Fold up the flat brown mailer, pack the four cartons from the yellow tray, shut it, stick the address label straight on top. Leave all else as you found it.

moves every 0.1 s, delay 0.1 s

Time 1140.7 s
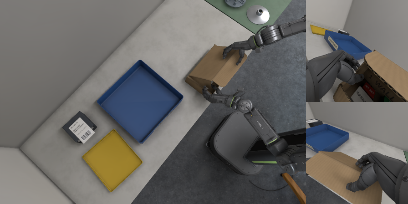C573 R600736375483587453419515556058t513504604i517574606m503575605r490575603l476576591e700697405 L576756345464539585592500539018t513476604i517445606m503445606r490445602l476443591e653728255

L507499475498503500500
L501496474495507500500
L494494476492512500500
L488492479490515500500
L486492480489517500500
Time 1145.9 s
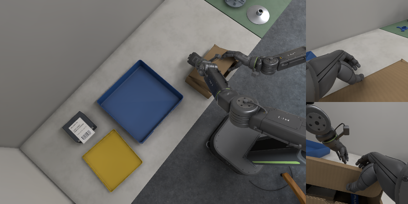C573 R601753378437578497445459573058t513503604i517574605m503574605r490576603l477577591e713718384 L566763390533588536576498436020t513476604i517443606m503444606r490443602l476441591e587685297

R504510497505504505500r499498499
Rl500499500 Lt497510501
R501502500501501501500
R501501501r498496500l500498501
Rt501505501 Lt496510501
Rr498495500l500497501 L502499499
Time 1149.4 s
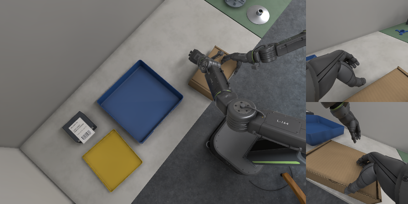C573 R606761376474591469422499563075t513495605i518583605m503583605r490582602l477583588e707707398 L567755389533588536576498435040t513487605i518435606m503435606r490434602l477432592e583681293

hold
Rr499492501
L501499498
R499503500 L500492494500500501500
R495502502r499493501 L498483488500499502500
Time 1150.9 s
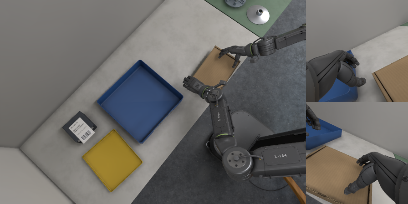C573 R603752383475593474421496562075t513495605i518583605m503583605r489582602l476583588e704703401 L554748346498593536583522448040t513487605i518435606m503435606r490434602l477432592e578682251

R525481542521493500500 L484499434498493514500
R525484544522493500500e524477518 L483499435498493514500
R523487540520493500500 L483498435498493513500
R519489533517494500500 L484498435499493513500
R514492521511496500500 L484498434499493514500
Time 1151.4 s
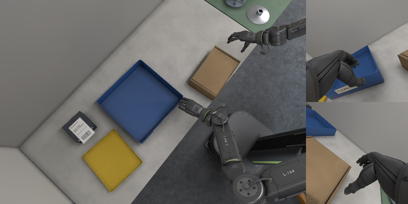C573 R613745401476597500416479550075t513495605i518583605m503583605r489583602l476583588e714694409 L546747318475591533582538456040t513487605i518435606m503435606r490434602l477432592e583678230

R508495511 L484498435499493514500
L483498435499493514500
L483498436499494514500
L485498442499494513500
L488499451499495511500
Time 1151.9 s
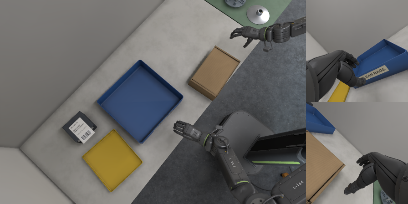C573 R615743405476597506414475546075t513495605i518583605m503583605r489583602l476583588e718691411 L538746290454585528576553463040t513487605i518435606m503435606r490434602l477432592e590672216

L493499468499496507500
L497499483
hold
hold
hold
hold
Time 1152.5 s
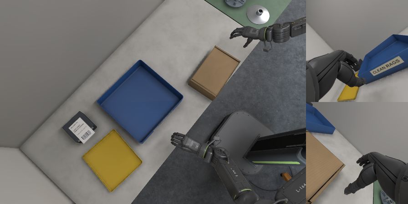C573 R615743405476597506415476546075t513495605i518583605m503583605r489583602l476583588e718691411 L535746279447581525573559466040t513487605i518435606m503435606r490434602l477432592e592669212

hold
R502499500
L501499501
hold
R502500500
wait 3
B500501500
B501505498
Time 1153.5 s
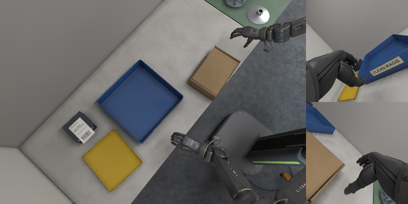C573 R615743405476597506415476546075t513495605i518583605m503583605r489583602l476583588e718691411 L535746280447581525573559466040t513487605i518435606m503435606r490434602l477432592e592669213

B502512495
R500499499 B503521491
B503529487
B505536484
B506543481
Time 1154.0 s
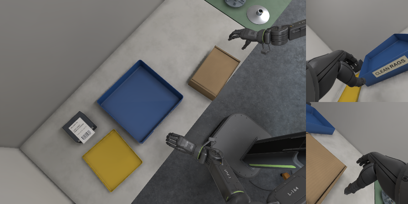C573 R612743402476597507416476548075t513495605i518583605m503583605r489583602l476583588e715691405 L528746278447581526572559463040t513487605i518435606m503435606r490434602l477432592e585669210

B507549479
B507554476
B509557475
L500500499 B509561473
B510564472
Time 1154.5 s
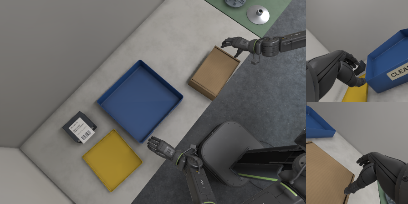C573 R600743389476597509420475555075t513495605i518583605m503583605r489583602l476583588e705691386 L506746274450581531569559458040t513487605i518435606m503435606r490434602l477432592e559669201

B510566471
B510566471
B510565471
B510564472
B509561473
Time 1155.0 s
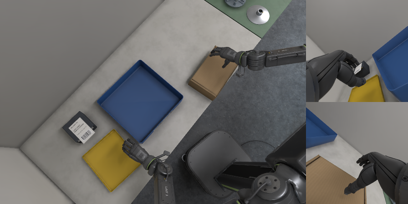C573 R585743376478597512426476563075t513495605i518583605m503583605r489583602l476583588e688691362 L479746271453581536564559451040t513487605i518435606m503435606r490434602l477432592e524669194

B508557475
B508553477
B507548479
B506542481
B504535484
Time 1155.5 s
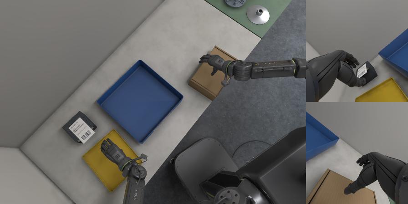C573 R571743367479597513432476569075t513495605i518583605m503583605r489583602l476583588e672691343 L456746271457581540560559445040t513487605i518435606m503435606r490434602l477432592e493669190

B504528488
B503520492
B502512495
hold
hold
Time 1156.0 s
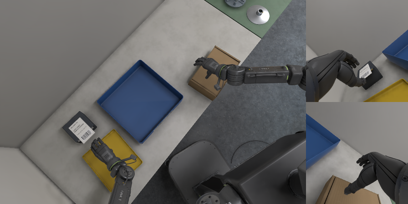C573 R565743363479597514435476572075t513495605i518583605m503583605r489583602l476583588e664691334 L447746271458581541558559443040t513487605i518435606m503435606r490434602l477432592e479669189

hold
hold
hold
L491504499501499500500
L482509499501498501500
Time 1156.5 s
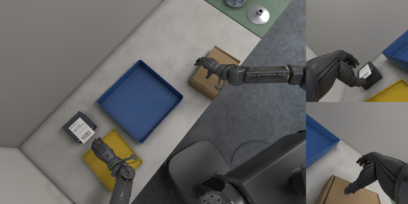C573 R565743363479597514435476572075t513495605i518583605m503583605r489583602l476583588e664691334 L447746272458581541558559443040t513487605i518435606m503435606r490434602l477432592e479669189

L472516499502497502500
L467522500502497503500
L470527501503497504500
L477530503504498504500
L486530504504499504500
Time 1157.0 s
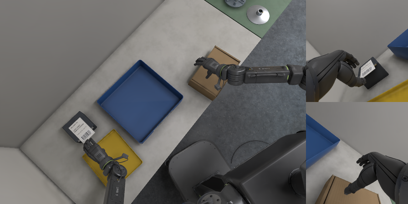C573 R565743363479597514435476572075t513495605i518583605m503583605r489583602l476583588e664691334 L435754272454578542558563447040t513487605i518435606m503435606r490434602l477432592e480676194

L493526504503500504500
L498517502502500503500
hold
hold
hold
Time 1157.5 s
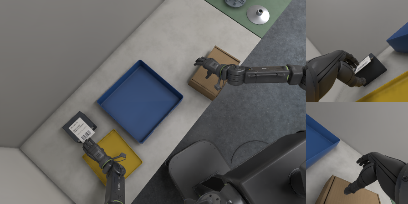C573 R565743363479597514435476572075t513495605i518583605m503583605r489583602l476583588e664691334 L432763273451574545555567450040t513487605i518435606m503435606r490434602l477432592e482686200

L501499500
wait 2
L494500506t500497500i500504500m500503500r500503500l500503500
L487501512501499501500t500495500i500506500m500506500r500505500l500505500
L482501516t500495500i500506500r500505500l500505500
L482501516501499502500t500496500i500506500m500506500r500505500l500505500
L484501515501500502500t500496500i500506500m500506500r500505500l500505500
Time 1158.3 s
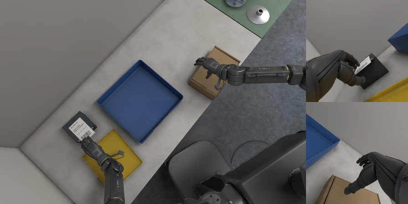C573 R565743363479597514435476572075t513495605i518583605m503583605r489583602l476583588e664691334 L429763276450574545555567451031t513483605i517440606m503440606r490438602l477437592e482688203

L487500514502500502500t500496500i500506500m500506500r500505500l500505500
L491500508t500495500i500506500m500506500r500505500l500505500
L496499504t500495500i500507500m500506500r500505500l500505500
Lt500495500i500507500m500506500r500505500l500505500
Lt500495500i500507500m500506500r500505500l500505500
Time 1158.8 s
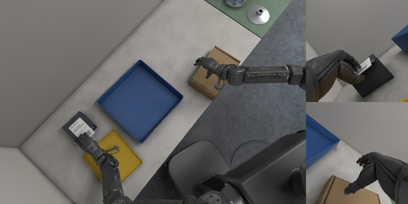C573 R565743363479597514435476572075t513495605i518583605m503583605r489583602l476583588e664691334 L423764281449572547554569452015t513477605i517449606m503449606r490446602l477445592e483692209

Lt500495500i500507500m500506500r500505500l500505500
Lt500496498i500505498m500503498r500507500l500507500
Lt501487496i499508496m501505497r500509500l500508500
Lt502480492i499511494m501507496
Lt502479491i499512493
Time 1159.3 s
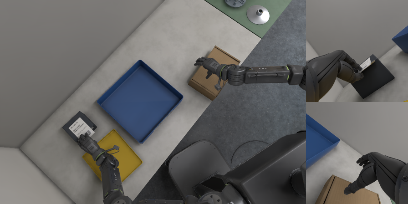C573 R565743363479597514435476572075t513495605i518583605m503583605r489583602l476583588e664691334 L423763282448572547554570452004t513471604i517455606m503453605r490455603l476454592e483692209

Lt502482493i499516492m500508496r501506497l500503500
Lt502485494m500509496r501507496
hold
L500499499
L500492500499500498500
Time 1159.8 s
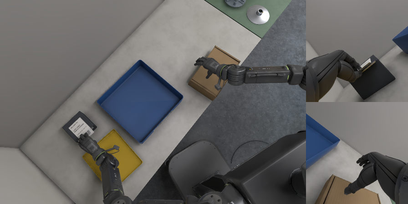C573 R565743363479597514435475572075t513495605i518583605m503583605r489583602l476583588e664691334 L423763282448571547553570452000t513466602i518456606m503454605r489456603l476459592e483692209

L499484501498500498500e492484494
R501499499 L498476502498500498500
L498471502498500498500
L498468502498500498500t502485494i499515494r500500501l500501500
L498465503498500498500
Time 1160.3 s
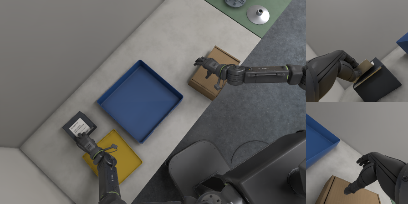C573 R565743363479597514435476572075t513495605i518583605m503583605r489583602l476583588e664691334 L422757283449574545555568451000t513465602i518457605m503457604r490462600l476459592e480686206

L497462503498500498500
L497461503499500498500
L498462502499501498500
L500470501t503486494i501515492r500501499
L501481500
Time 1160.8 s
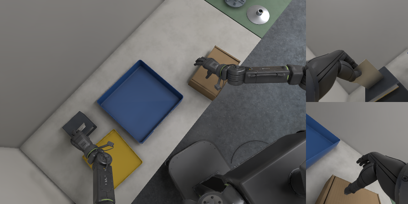C573 R565743363479597514435476572075t513495605i518583605m503583605r489583602l476583588e664691334 L420742284452576543557565449000t512465602i515457605m503457604r490461601l476460592e478676200

hold
hold
Lt501486494i498514494
hold
L503499500
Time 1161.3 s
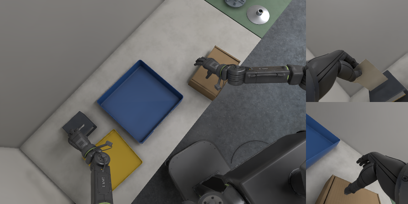C573 R565743363479597514435476572075t513495605i518583605m503583605r489583602l476583588e664691334 L420737284452577543557564449000t513465602i518458605m503457605r490462600l476460592e477673198

L510495505
L520490512501501501500
L533485522501502501500
L543485528501503502500
L550488532502503502500e498504511
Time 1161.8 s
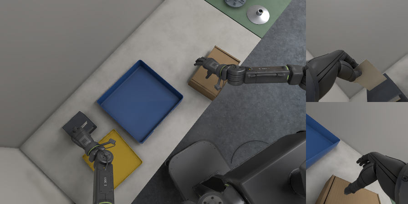C573 R565743363479597514435476572075t513495605i518583605m503583605r489583602l476583588e664691334 L425735287452576544556565449000t513465602i517458605m503457605r490462600l476460592e477672198

L552493534502504502500
L553498535502504502500
L553501535502504501500t502487495i499515493
L553502535502504502500
L553502534502504502500
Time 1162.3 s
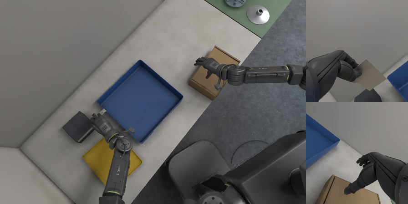C573 R565743363479597514435476572075t513495605i518583605m503583605r489583602l476583588e664691334 L446732302453574548552568447000t513465603i517458605m503457605r490462600l476460592e477677204

L553503534502504502500e506522531
L554503534502504502500e507522533
L553503534502503502500e509522535
L551503533501503502500
L544502529501503501500
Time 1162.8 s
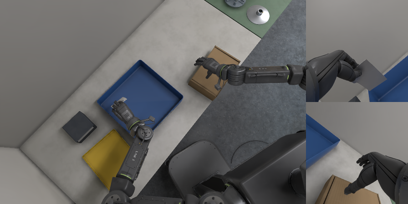C573 R565743363479597514435476572075t513495605i518583605m503583605r489583602l476583588e664691334 L468734317453571553547571447000t513465603i517458605m503457605r490462600l476460592e479686216

L536502523501503501500
L522501513
L511500506
hold
hold
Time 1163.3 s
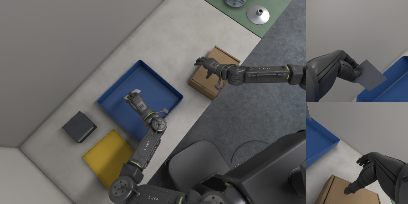C573 R565743363479597514435476572075t513495605i518583605m503583605r489583602l476583588e664691334 L482734327454570555544572446000t513465603i517458605m503457605r490462600l476460592e483693225

hold
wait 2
L500499498
Li499516492
hold
hold
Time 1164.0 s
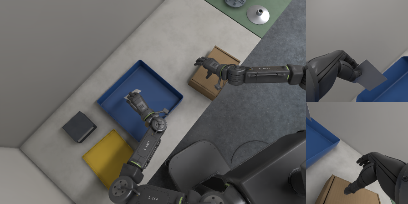C573 R565743363479597514435476572075t513495605i518583605m503583605r489583602l476583588e664691334 L482734326454570555544572446000t512465603i517458605m503457605r490462600l476460592e483692225

hold
B500498500
B499494502
B498488504
L502499500 B498482506
B497475507
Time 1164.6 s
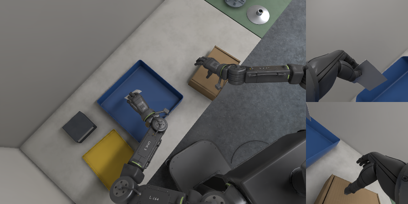C573 R566743364479597514434476571075t513495605i518583605m503583605r489583602l476583588e666691335 L483735326454570555545572446000t512465603i517458605m503457605r490462600l476460592e486692225

B496468509
B495462511
B495457513
B494452515
B494448516
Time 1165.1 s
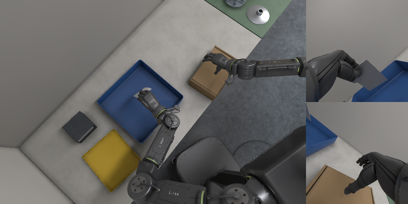C573 R578743370479597513432476569075t513495605i518583605m503583605r489583602l476583588e678691345 L496734330452570553546572448000t512465603i517458605m503457605r490462600l476460592e502693229

B494443517
B493439518
B492436519
B492434520
B492431521
